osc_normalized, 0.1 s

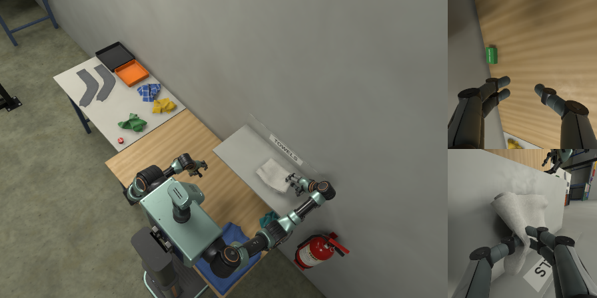R 650 -168 485, -1 70 -72, 0 72 70, 3, tips 0 -8 142, 12 12 145, -12 13 146. L 413 270 262, 42 -7 -91, -89 16 -42, 40, tips 0 29 145, 12 -28 147, -12 -28 147. Base. Camera -178 -307 1944, 41 30 -86, 72 -69 10

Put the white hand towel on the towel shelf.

[0.000, -0.055, -0.032, -0.011, -0.005, 0.001, 1.00, 0.000, 0.000, 0.000, 0.000, 0.000, 0.000, 0.000, 0.000, 0.000, 0.000, 0.000, 0.000, 0.000, 0.000, 0.000, 0.37, 0.000, 0.000, 0.000, 0.000, 0.000, 0.000, 0.000, 0.000, 0.000, 0.000, 0.000, 0.000]
